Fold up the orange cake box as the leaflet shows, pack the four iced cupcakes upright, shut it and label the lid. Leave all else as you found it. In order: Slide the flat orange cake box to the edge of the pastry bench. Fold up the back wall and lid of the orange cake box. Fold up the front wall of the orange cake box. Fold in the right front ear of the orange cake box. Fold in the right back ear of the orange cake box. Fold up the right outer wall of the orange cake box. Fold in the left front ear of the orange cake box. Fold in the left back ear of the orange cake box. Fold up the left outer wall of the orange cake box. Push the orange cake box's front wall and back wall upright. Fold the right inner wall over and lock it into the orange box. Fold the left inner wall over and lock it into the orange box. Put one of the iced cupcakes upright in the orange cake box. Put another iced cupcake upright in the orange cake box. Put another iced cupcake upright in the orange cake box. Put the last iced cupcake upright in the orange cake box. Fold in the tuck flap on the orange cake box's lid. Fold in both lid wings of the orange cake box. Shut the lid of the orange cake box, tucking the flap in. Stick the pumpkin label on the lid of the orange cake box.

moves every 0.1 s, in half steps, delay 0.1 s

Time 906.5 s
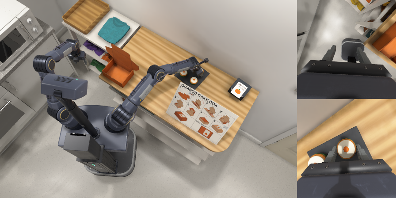C568 R605915476540590518542500409058e517835430 L380889483500600500600500492066e362786420

hold
R498498498
hold
R496496499500500500497
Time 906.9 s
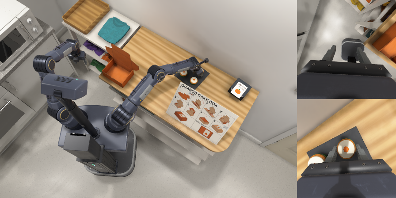C568 R606915476540590518542500409056e517835430 L380889483500600500600500492066e362786420

R498488498
R498474498
R493444497e486474501
R487412495
